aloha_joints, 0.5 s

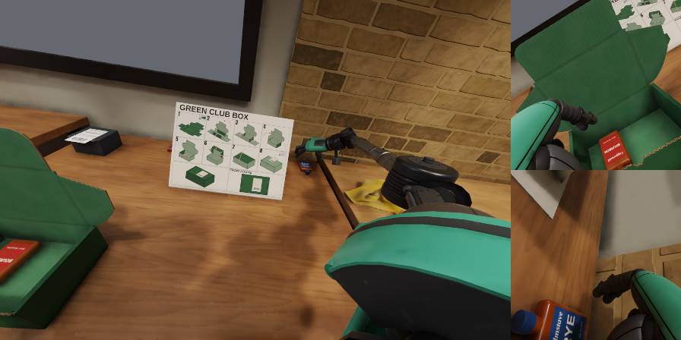R joints 74 81 -70 41 133 -48 -99, 502 -761 61, 28 -41 -87, 87 49 5, 91, tips 15 -6 125, 24 99 126, 6 101 125, -10 41 66, -21 39 59. L joints 45 84 -25 113 115 -52 -22, 499 260 172, 7 -30 -95, -72 65 -25, 96, tips 15 12 123, 23 -104 125, 6 -106 125, -10 -40 66, -21 -39 60. Torso joints 172. Base. Head -41 26. Camera 166 -60 452, 57 -59 -57, -64 -75 14
[0.777, 1.472, -0.437, 1.976, 2.009, -0.909, -0.379, 1.00, 0.015, 0.012, 0.123, 0.023, -0.104, 0.125, 0.006, -0.106, 0.125, -0.010, -0.040, 0.066, -0.021, -0.039, 0.060, 1.299, 1.422, -1.229, 0.712, 2.325, -0.833, -1.723, 0.95, 0.015, -0.006, 0.125, 0.024, 0.099, 0.126, 0.006, 0.101, 0.125, -0.010, 0.041, 0.066, -0.021, 0.039, 0.059, 0.172, 0.000, 0.000, 0.000, -0.720, 0.451]

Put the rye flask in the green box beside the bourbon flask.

[0.778, 1.471, -0.437, 1.976, 2.007, -0.910, -0.378, 1.00, 0.015, 0.011, 0.123, 0.023, -0.106, 0.124, 0.007, -0.106, 0.125, -0.010, -0.040, 0.067, -0.021, -0.039, 0.060, 1.177, 1.375, -1.216, 0.666, 2.461, -0.781, -1.838, 0.81, 0.015, -0.003, 0.125, 0.024, 0.098, 0.126, 0.006, 0.097, 0.125, -0.010, 0.041, 0.066, -0.021, 0.039, 0.060, 0.172, 0.000, 0.000, 0.000, -0.719, 0.451]
